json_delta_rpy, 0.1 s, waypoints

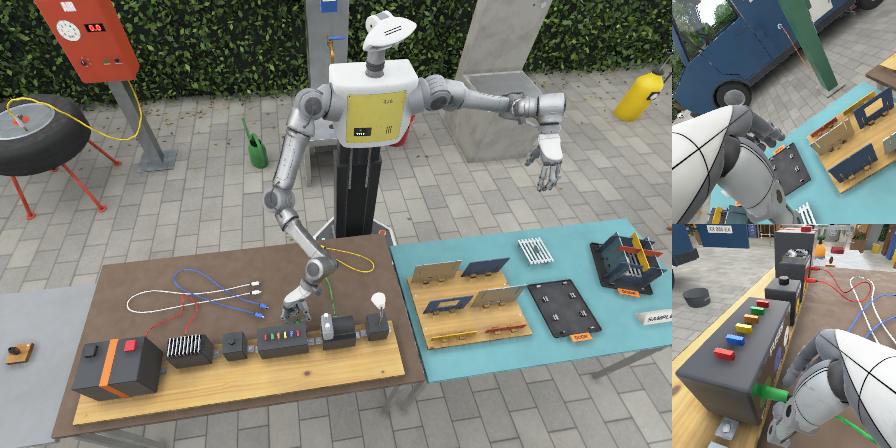R 706 -368 859, 52 7 -85, -4 -99 -10, 11, tips 17 31 121, 18 70 123, 7 48 73, -11 45 65. L 441 511 1243, 0 0 -100, -100 0 0, 104, tips 9 10 133, 25 -112 135, 6 -113 135, -11 -113 131. Base. Camera 1230 -309 2114, -61 9 -79, 14 99 1

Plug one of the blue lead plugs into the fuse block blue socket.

{"right": {"position": {"x": -27.8, "y": -17.3, "z": 26.9}, "rotation": {"roll": -0.6, "pitch": 0.0, "yaw": 6.3}, "thumb": {"thumb_x": -0.1, "thumb_y": -0.7, "thumb_z": 0.1}, "index": {"index_x": -0.1, "index_y": -0.3, "index_z": -0.1}, "middle": {"middle_x": -0.2, "middle_y": -0.9, "middle_z": 6.8}, "ring": {"ring_x": 0.0, "ring_y": -1.0, "ring_z": 5.0}}, "left": {"position": {"x": 0.0, "y": -0.5, "z": 0.5}, "rotation": {"roll": 0.1, "pitch": -0.1, "yaw": 0.0}}, "base": {"forward": -0.1, "left": -0.3, "turn_left": 0.0}}
